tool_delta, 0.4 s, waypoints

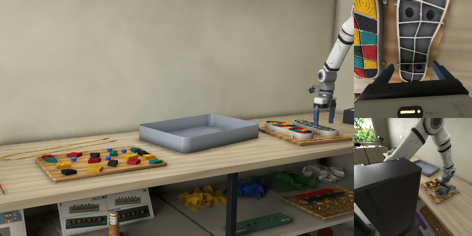R 708 418 2117, 0 100 1, 82 0 58, 103. Base. Camera 492, 0 19 98, 100 -1 0

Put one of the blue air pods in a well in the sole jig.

R511472449500500501442 B500500500
